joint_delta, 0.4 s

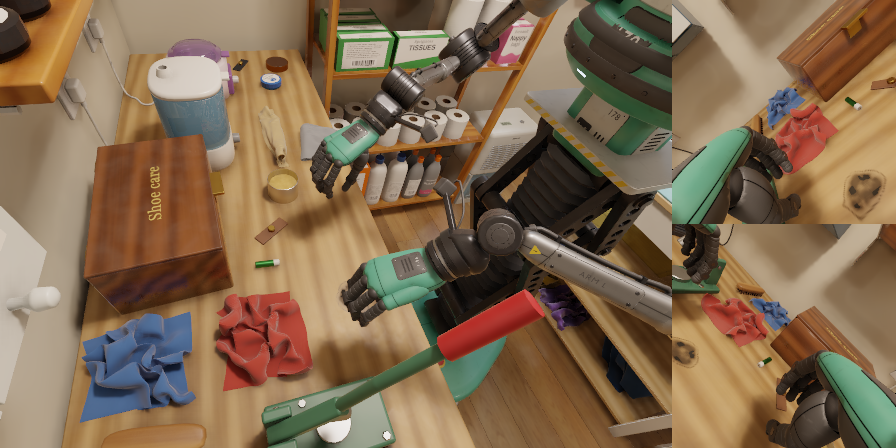R joints 11 28 -34 111 13 -58 23, 467 -89 129, 16 5 -99, 93 34 17, 30, tips 15 25 125, 21 69 125, 4 69 125, -12 70 121, -28 72 109. L joints 25 46 -51 110 13 -59 53, 483 155 126, 14 -1 -99, -99 9 -14, 26, tips 15 -27 124, 21 -67 125, 4 -67 125, -12 -68 122, -27 -70 109. Torso joints 441. Base. Camera 647 362 614, -24 -58 -78, -96 27 10

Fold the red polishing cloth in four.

R498489491498487491505501t500500499i500500500m500501500r500500500l500501500 L569423486335576525417502t500501500i500499500m500500500r500500500l500499500 B500500500
